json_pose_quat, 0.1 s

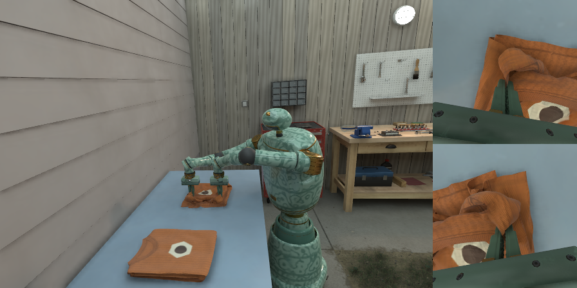R 615 -239 46, 0 -1 -100, 89 -46 1, 5. L 453 -148 44, 1 1 -100, 88 -47 0, 2. Base. Camera 887 1089 723, -32 -91 -25, -93 35 -7
{"right": {"position": [0.615, -0.239, 0.046], "rotation": [0.003, 0.855, 0.519, -0.001], "gripper": 0.005}, "left": {"position": [0.453, -0.148, 0.044], "rotation": [0.001, -0.858, -0.514, -0.004], "gripper": 0.002}, "base": [0.000, 0.000, 0.000]}

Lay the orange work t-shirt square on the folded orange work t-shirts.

{"right": {"position": [0.615, -0.238, 0.047], "rotation": [0.004, 0.855, 0.518, 0.000], "gripper": 0.007}, "left": {"position": [0.453, -0.147, 0.046], "gripper": 0.000}}
